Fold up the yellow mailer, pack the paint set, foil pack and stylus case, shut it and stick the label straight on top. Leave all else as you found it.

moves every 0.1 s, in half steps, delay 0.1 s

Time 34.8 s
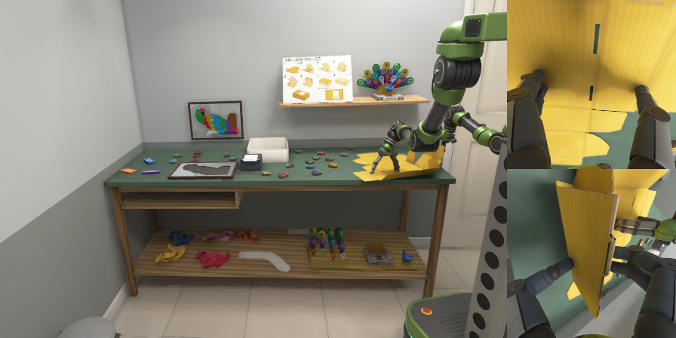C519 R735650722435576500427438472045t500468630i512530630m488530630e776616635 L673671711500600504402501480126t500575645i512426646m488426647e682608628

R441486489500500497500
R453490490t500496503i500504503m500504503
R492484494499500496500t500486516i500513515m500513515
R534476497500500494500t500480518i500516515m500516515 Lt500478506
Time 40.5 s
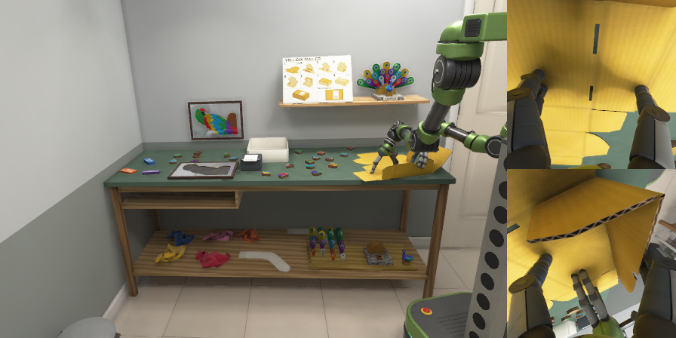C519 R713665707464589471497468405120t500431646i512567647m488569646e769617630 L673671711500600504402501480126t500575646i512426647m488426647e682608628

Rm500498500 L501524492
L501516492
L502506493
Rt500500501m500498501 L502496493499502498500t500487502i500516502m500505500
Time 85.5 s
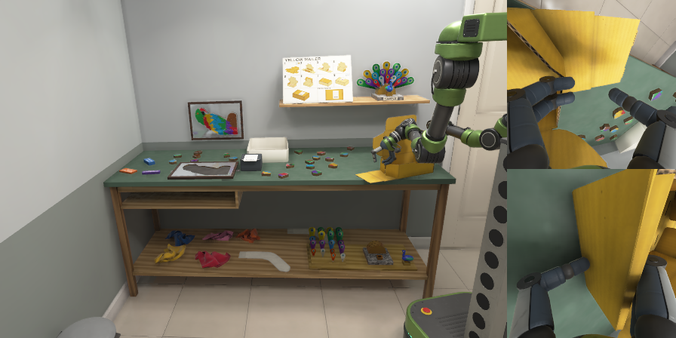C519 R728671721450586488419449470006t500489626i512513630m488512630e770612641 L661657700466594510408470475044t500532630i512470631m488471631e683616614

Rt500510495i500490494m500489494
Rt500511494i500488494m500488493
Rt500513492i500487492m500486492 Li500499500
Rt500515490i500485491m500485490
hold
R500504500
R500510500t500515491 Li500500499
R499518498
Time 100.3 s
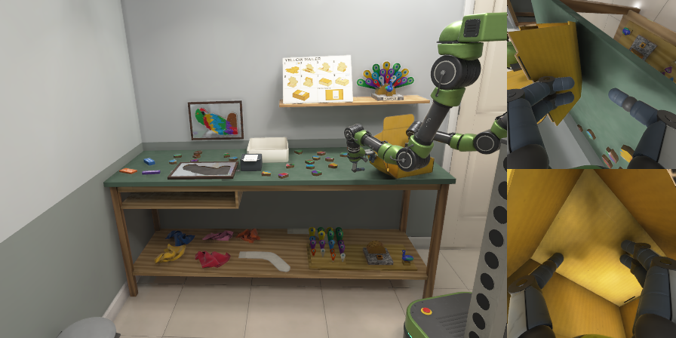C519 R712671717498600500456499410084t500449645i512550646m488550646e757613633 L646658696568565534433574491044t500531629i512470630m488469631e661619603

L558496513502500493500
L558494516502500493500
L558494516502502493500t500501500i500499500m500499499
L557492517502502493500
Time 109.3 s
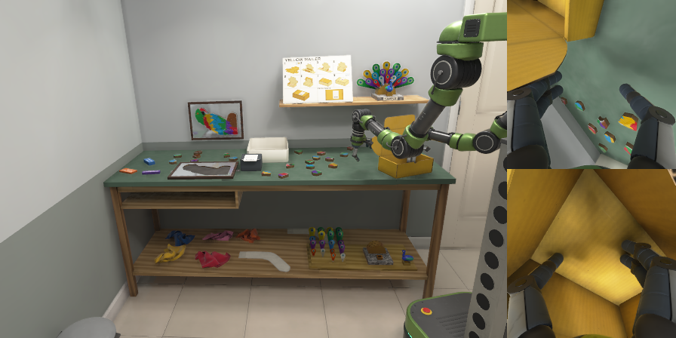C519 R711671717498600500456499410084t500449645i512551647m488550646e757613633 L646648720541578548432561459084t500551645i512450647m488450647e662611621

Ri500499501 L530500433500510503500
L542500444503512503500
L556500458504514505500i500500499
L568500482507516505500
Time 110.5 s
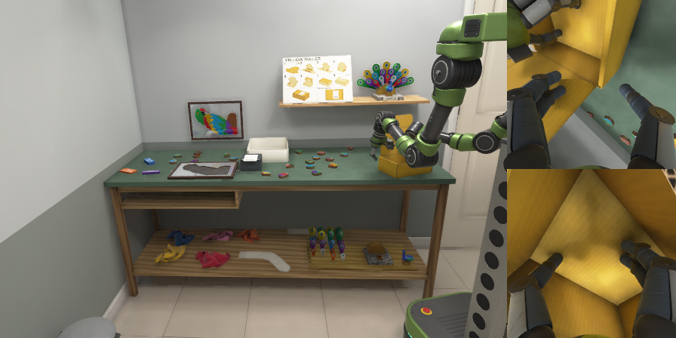C519 R711671717498600500456499410084t500448645i512550646m488549647e757613633 L671647718543574551420557485083t500551645i512449646m488453646e672617611

Rt500508500i500493500m500495500 L503500547504506505500
Rt500506500i500494500m500498500 L500500531
Rt500505501i500495501 L502500514
Rt500504501i500496500m500502500 L502502487499496498500
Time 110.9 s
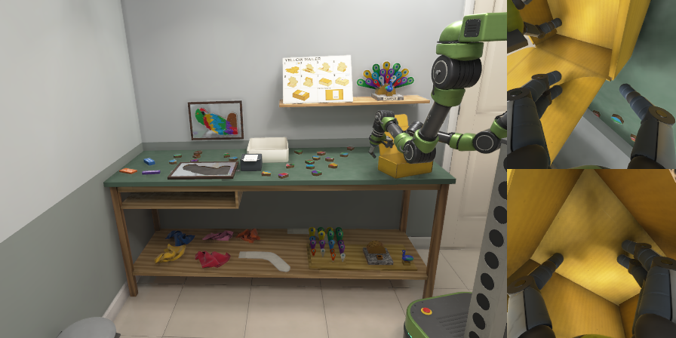C519 R711671717497600500455499411082t500449644i512551646m488546646e757613633 L672647725543574551418556489085t500551645i512449646m488449646e672615615

Rt500503502i500497501 L504502465497494497500
L501504449495492497500m500499500
Rt500502501i500498501m500503501 L493502443493492495500m500501500
L483504443490490495500m500502500
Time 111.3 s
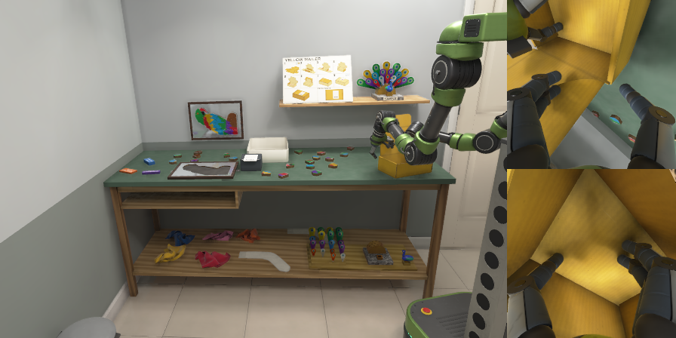C519 R711671717497600500455499411082t500449645i512551646m488546646e757613633 L672647720543574551419557487086t500551645i512449646m488446646e672617611

Rt500501501 L473504450488490492500m500503500
L464502457487490490500
L456502464485490492500m500503500
L450502472486488493500
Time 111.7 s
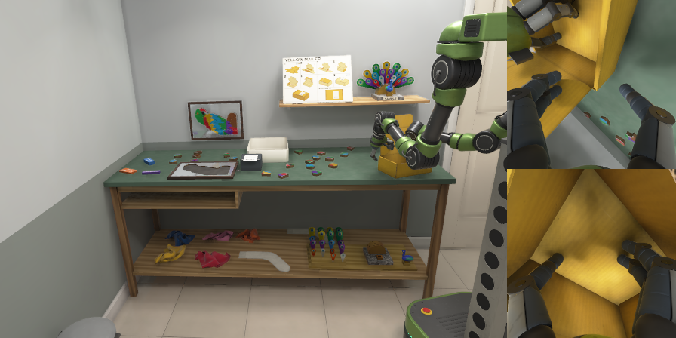C519 R711671717497600500455499411082t500449645i512551646m488546646e757613633 L667647710544576549423559477085t500551645i512449646m488449646e671619606

L448502476488490495500
L453498456490494495500
L461494436
L476494444497498500500
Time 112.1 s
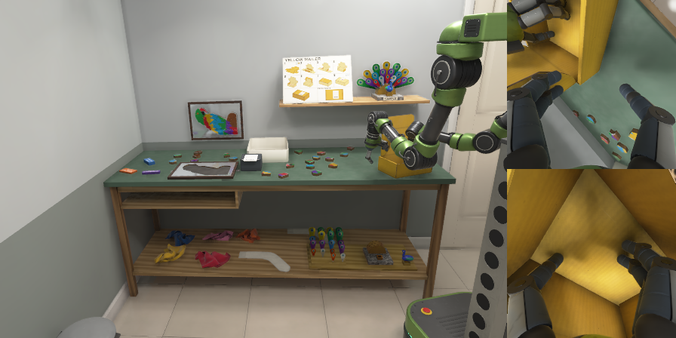C519 R711671717497600500455499411082t500449645i512551646m488546646e757613633 L660647705544577546426560470084t500551645i512449646m488450646e669619605

hold
L498500491
Rm500504500
hold
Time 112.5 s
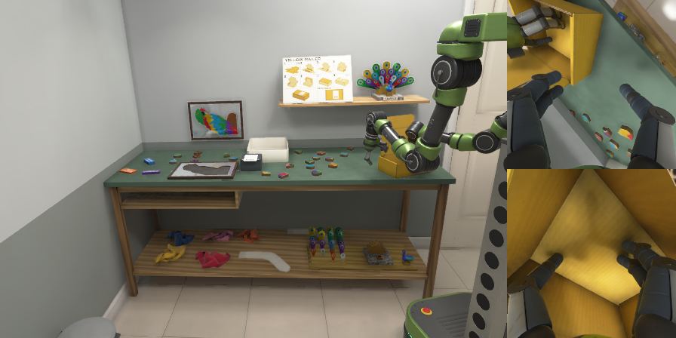C519 R711671717497600500455499411082t500449645i512551646m488545647e757613633 L657646698543577546426560469084t500551645i512449646m488450646e669621600

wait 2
Lm500499500
Lt500504501i500497501m500496501
Lt500512502i500489502m500488502
Lt500516501i500483501m500482501
Lt500519499i500485500m500485500
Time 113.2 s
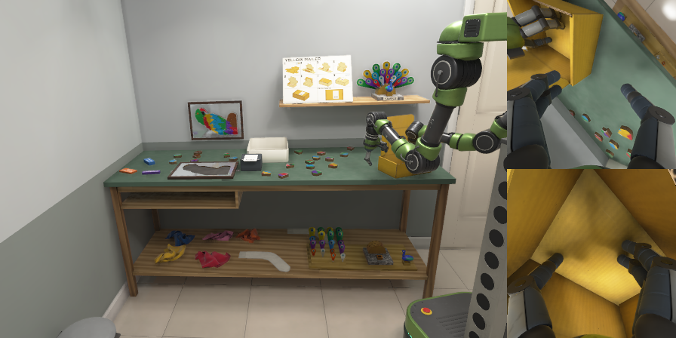C519 R711671717497600500455499411082t500449645i512551646m488546646e757613633 L657647698543577546426560468093t500556646i512445647m488445647e669621600

Li500487499m500487499
Lm500493499
hold
Lt500501500
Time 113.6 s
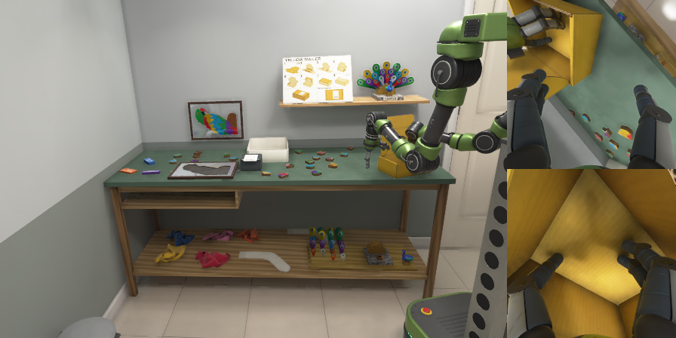C519 R711671717497600500455499411082t500449645i512551646m488546646e757613633 L657647698543577546426560468126t500575645i512426647m488426647e669621600

R504532492
R504524492t500500501i500500501m500505501
R504516492t500498501i500502501m500507501 L503498500498502501500t500495500i500505500m500504500
R504506492t500496500i500503500m500508500 L513482497495508510500t500488500i500512500m500512500
R505488493494500502500t500499501i500502500m500504500 L528466492493516519500t500488500i500511500
R506448498498510504500 L542456488489520527500t500489499i500510499m500510499
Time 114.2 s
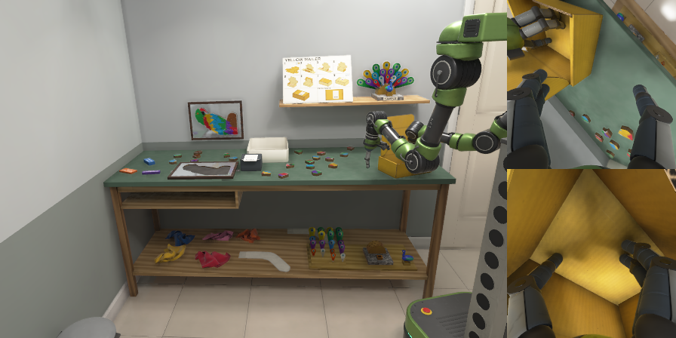C519 R711670717498600499456498410088t500447645i512552647m488552647e757613633 L657645698542579543424557469115t500567646i512434647m488435647e670621601

R508404504502522509500t500503501i500498500m500498500 L552458487486522530500t500489499i500510499m500510499
R510380505505534512500t500507500i500496500m500497500 L556468489486524530500t500489500i500511500m500511500
R514384504504540515500t500502500i500498500m500498500 L560480494489524530500t500495501i500504501m500504501
R524402506500540518500t500507500i500493500m500494500 L568494497492524531500t500483501i500513501m500513501
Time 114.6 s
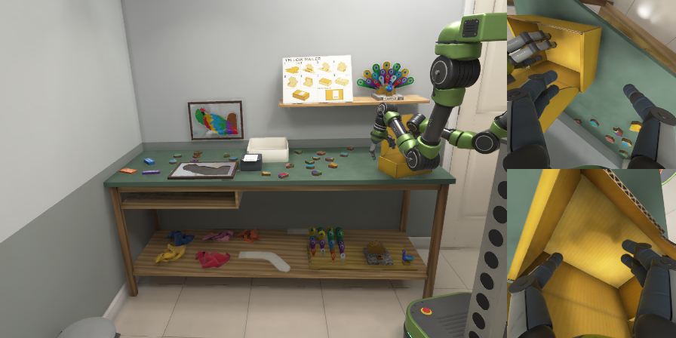C519 R712658717494600501446497416085t500449646i512551647m488551647e757613633 L665639696534588533413543476093t500555645i512445646m488445646e672620604

R533422508495540522500t500498500i500501500m500499500 L575500502496522532500t500496500i500503500m500503500
R549438511492540525500i500501500 L583504505494522534500t500486499i500511500m500511500
R561448514491540526500m500502500 L589508509492522533500t500506499i500497499m500497499
R575462515491540526500 L587510513486524530500
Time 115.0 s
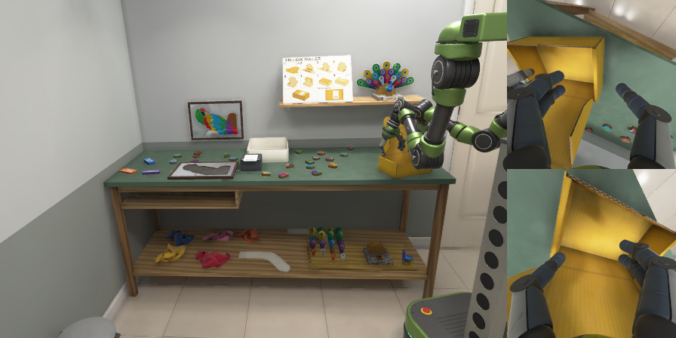C519 R718642719480598502426486434082t500450646i512549647m488549647e760612637 L678639696518595525403521488071t500543646i512455647m488455647e680619607

R584476515491540526500 L582514517482524528500
R596496521491536526500 L569518528484528521500
R605510529489532527500 L558526540487532516500i500499500
R608522537489530527500 L541536552488536510500
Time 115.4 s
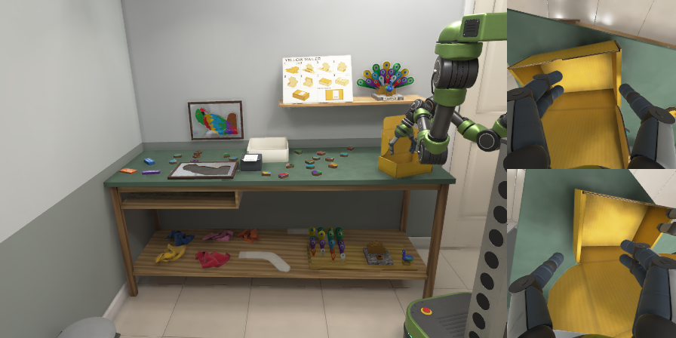C519 R730638722466594503417472451083t500449646i512550647m488549647e766613638 L690641699506599515400506500083t500550645i512450646m488451646e686616612

R601526545489532530500 L528550558487534509500
R588526551489532530500 L514568554488528508500
R575526557489532530500 L503588544488520505500
R556522573492530525500 L498602528
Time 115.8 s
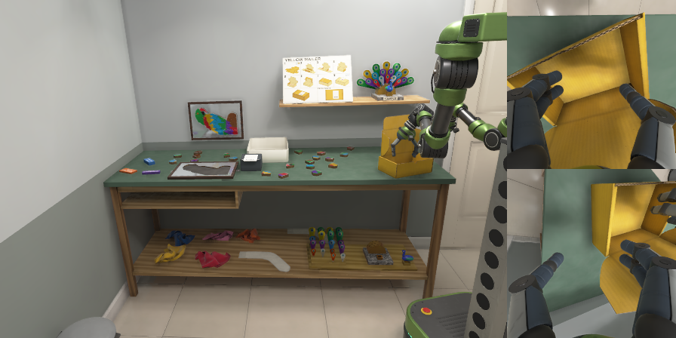C519 R747642730451587505417454469083t500449646i512550647m488549647e776613641 L696650709502600505402501520083t500551645i512450646m488450646e690612620

R538520588496528519500 L496604511
R506518597497526515500 L497582500500502500500
R474518593499524511500 L497554497
R435512560501520507500 L497534497
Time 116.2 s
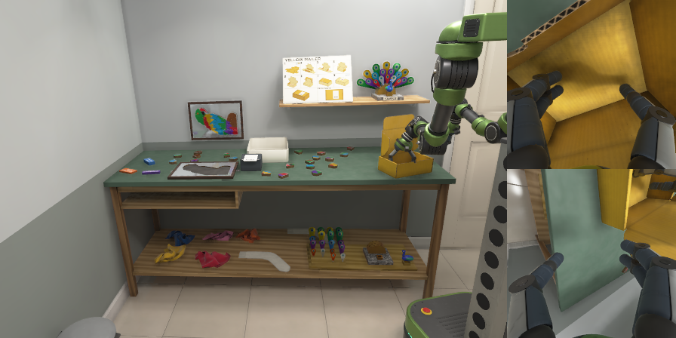C519 R754646747440579511420441487083t500449646i512550647m488549647e780604655 L696668712501600501403500525083t500551645i512450646m488450646e690610623

R415506520501514504500 L499524498
R438502476501504502500 L499522496
R480500449500498500500 L499530496
R508500433502492499500
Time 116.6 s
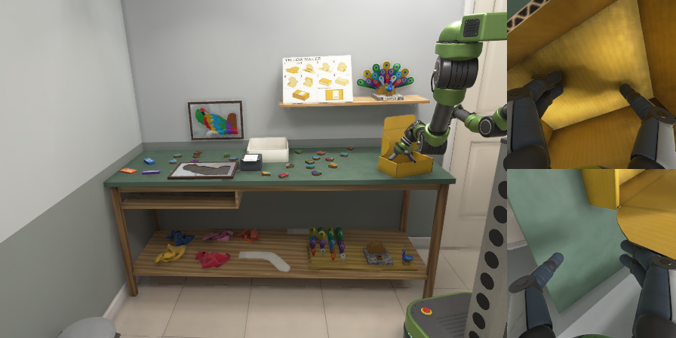C519 R743648751438577516421439493083t500449646i512550647m488549647e776603656 L696671713501600502403501525084t500551645i512450646m488450646e690610624

R513500429502490499500 L499530496
R497500432503486497500i500501500 Lt500500501i500501502
R478500434506486500500
R455500447510486499500 L498530494m500500501
